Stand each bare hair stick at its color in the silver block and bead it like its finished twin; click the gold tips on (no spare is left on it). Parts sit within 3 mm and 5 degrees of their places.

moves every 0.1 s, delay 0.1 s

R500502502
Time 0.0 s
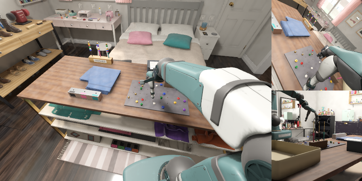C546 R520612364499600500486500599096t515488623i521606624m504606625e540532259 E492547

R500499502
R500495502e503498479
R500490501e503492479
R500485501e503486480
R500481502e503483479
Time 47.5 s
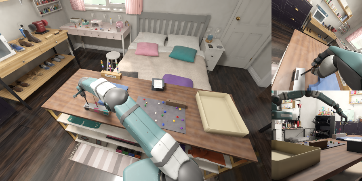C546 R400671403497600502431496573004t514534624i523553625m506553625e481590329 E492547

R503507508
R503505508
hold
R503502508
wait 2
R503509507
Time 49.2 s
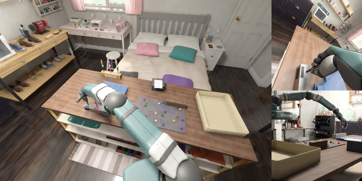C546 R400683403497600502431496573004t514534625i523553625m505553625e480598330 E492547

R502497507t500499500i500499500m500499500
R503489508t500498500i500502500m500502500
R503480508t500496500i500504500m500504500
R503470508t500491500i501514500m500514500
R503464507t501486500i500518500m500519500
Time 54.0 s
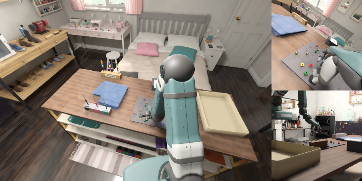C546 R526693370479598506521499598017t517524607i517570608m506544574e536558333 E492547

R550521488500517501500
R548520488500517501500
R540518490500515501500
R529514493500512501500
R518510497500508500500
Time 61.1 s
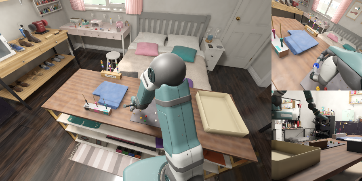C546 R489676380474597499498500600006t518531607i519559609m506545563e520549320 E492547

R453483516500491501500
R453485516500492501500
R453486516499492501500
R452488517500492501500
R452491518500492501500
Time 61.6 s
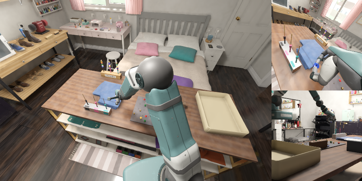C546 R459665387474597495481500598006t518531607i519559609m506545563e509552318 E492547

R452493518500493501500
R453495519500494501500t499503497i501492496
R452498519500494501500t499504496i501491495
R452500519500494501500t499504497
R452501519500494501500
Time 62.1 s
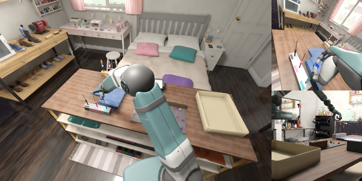C546 R434662394475597492471500596006t518531607i518559609m506545563e500559322 E492547

R453501520500495501500
R455502519500495501500
R459502518500496501500
R469501516500497501500
R479501514500497501500
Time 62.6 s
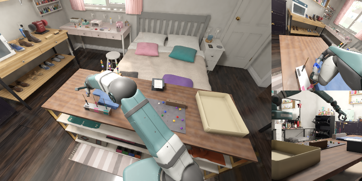C546 R406662401476597489462501592006t518531607i518559609m506545563e486579327 E492547

R489501512t499503497i501492496
R495501510t499500498i501494497
Ri501495497m500500501
hold
Ri501495498m500500502
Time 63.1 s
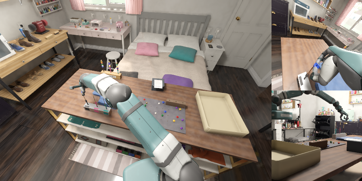C546 R400662403476597489460500592007t517530606i518559608m506545563e484584328 E492547

hold
hold
hold
R504502508
R505501509
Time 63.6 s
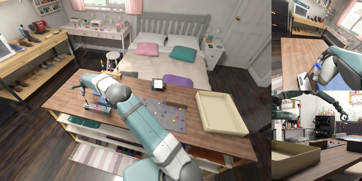C546 R400662403476596490460500592007t517530606i518559608m506545565e484584328 E492547

R507501510
R507501510
R507501509
hold
hold
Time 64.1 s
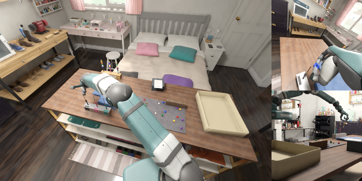C546 R402662404476597490460500592007t517530606i518559608m506545565e485583328 E492547

hold
R501501507502496499500
R499500506504492497500
R497500505506488496500
R496501504508487496500
R497502504507489497500
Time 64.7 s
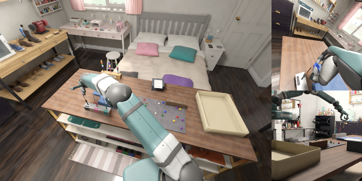C546 R400662403482598495449495586007t517530606i518559608m506545565e484584328 E492547

R499503505504492498500
R501505506502495499500
R502506507501497500500
R503505507
hold
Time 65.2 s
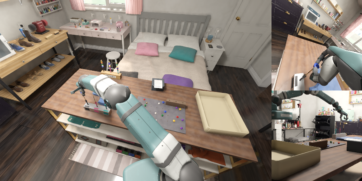C546 R399663403486599501441491580007t517530606i518559608m506545565e483584327 E492547

hold
hold
R503502508
R503504508
R504506508
R504506508
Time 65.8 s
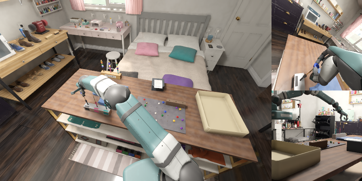C546 R399664403486599501441491580007t517530606i518559608m506545565e483585327 E492547

R503506508
R503506508
R503506508
R504506508
R504505508
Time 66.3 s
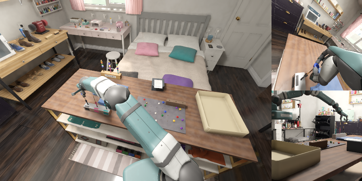C546 R399666403486599501441491580007t517530606i518559608m506545565e482586328 E492547

hold
hold
hold
R504511508498502502500t500501500m500499501
R504522508496505505500i501496498
R505531508495508507500t500500499m500499502
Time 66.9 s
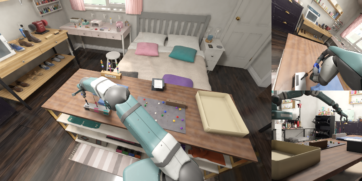C546 R399668403485599500442491581007t517530606i518559608m506545565e482587328 E492547

R505533508495509508500t500500499
R505529508496507507500m500500502
R504523508497505505500
R504514507
hold
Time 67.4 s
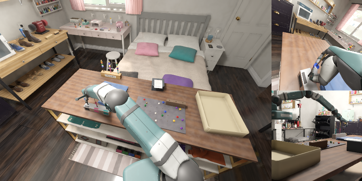C546 R399684403474596496456492589007t517529606i519558608m506544568e481595330 E492547

R504502507500500501500
hold
hold
hold
hold
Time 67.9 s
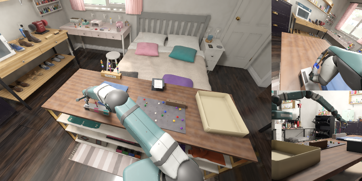C546 R399684403473596497456491589007t517529606i519558608m506544568e481594330 E492547

R503500507i500498499
R503496508i500499500
R503485507t500499500i500501500
R503472507t500496500i500503500
R503460507t499494501i499506499
R506453507t499493501i499510499m500500503
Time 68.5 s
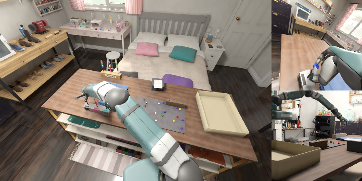C546 R399675403473596497456491589010t517527606i519560608m506544568e483587329 E492547

R518457504499501500500t500499500i499507500m500500505
R533467500498502500500t500503499m500500505
R546483497498503500500
R554497496498504500500m500500502
R557506495498505500500
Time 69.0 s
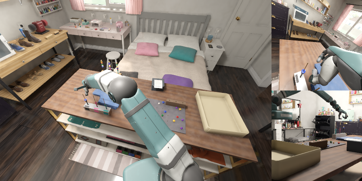C546 R410657401473596497460491591016t517525606i517568608m506544573e490570325 E492547

R558509495498505500500
R558513494498505499500i500499499
R557517494498505499500
R556520495498506500500
R555522495498506500500
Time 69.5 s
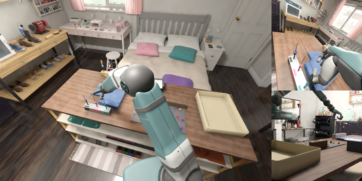C546 R438662394473596498470493595014t517526606i517568607m506544574e502557321 E492547

R554522495499506500500
R555522494499507500500
R555522494498507499500
R554522493498508499500
R554522493499508500500
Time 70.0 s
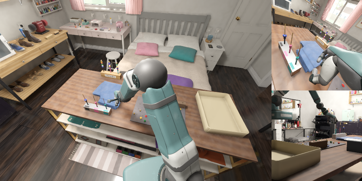C546 R468674388474596500484495599014t517526606i517568607m506544574e512554323 E492547

R555522493499509500500
R554522493498509499500
R554523492499510499500
R554522492499510500500
R554522492499511500500
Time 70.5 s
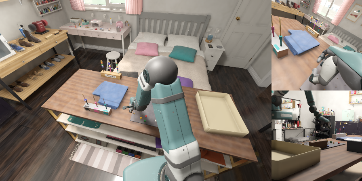C546 R495685381474596504502497600014t517526606i517568607m506544574e521556328 E492547

R553522492499511500500
R552522491499512499500
R552522491499512499500
R552522490499513499500
R550522490499513500500
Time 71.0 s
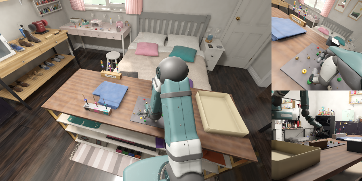C546 R522696376475597508523498597014t517526606i517568607m506544574e534562337 E492547

R545520491499512500500
R535516494499510499500
R524512496499507499500
R514508498499505499500
R507505499
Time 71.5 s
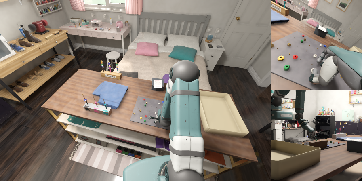C546 R541704371477597511541500591014t517526606i517568607m506544574e545568341 E492547

R502503500
R499502501500501500500
hold
hold
hold
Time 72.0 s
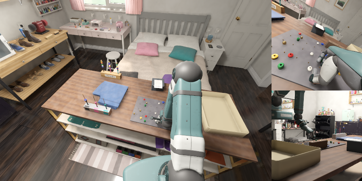C546 R544704371477597511542500591014t517526606i517568607m506544574e546568341 E492547

hold
R496502501
R495502500
R494502499
R493502499
R494502500500500500500
R496502501
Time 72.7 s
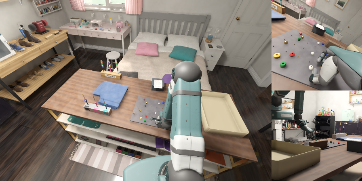C546 R542704370476597511542500591014t517526606i517568607m506544574e545568341 E492547

hold
hold
R492509504500498500500
R487515506500497500500
R489516505
R494514502
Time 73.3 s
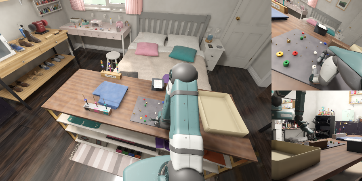C546 R540708371476597510540500592014t517526606i517568607m506544574e544571343 E492547

R497511502
R497507502
R497505501
R497503501
hold
Rt500499501
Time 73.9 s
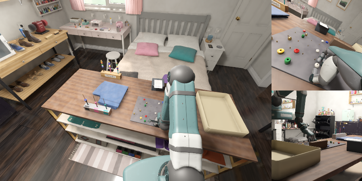C546 R540711371476597510540500592014t517527606i517568607m506544574e544576346 E492547

Rt500504501i500496501
hold
Ri500495500
Rt501503500i501495500
Ri501495500
Rt501503500i501495500
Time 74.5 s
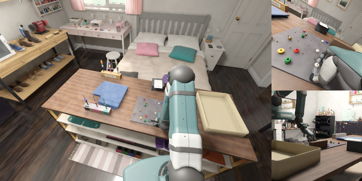C546 R540711371476597510540500592009t517529607i518563608m506544574e544575346 E492547

Rt500498500i501495500
Ri500497500
Rt500502499i500498499
Rt500506498i500497497m500500497
Rt501509497i501495496
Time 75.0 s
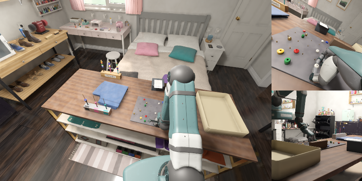C546 R540711371476597510540500592006t518530606i519558608m506544574e544575346 E492547

Rm500500497
Ri501493497m500500497
Rt500506498m500500497
Rt500503499i501495498m500500497
R497500502t500501500i501496499m500500497
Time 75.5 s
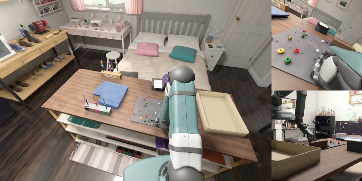C546 R540712371476597510540500592002t518533606i518558607m506544569e544576346 E492547

R497488502m500500497
R493474502500499500500m500500497
R480467505500495500500m500501498
R466468509500491500500
R455474513500488500500
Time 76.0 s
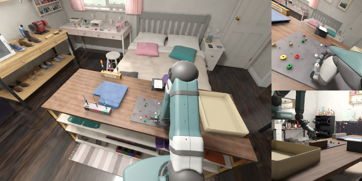C546 R536702372476597510537500593003t518533607i519558608m506544565e541566340 E492547

R449479514499487500500t499502498
R446481514499487501500i500495497
R446482514500488501500t500503498i501494497m500500499
R447482514500488501500t500504498i501493497
R447482514500488501500i501493496
